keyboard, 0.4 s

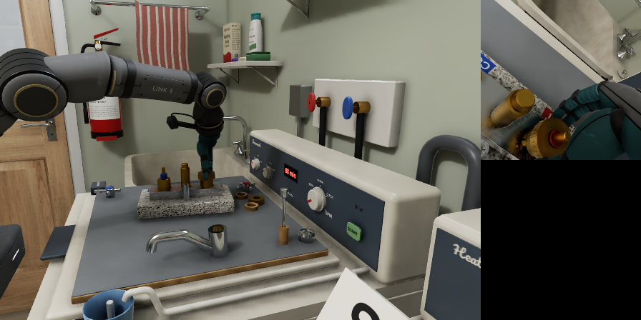R -84 237 789, 2 99 -15, -5 15 99, 46, tips 12 10 105, 20 69 105, 5 69 106. Base. Camera 335, 0 25 97, 100 0 0

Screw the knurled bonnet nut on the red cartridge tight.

> q2
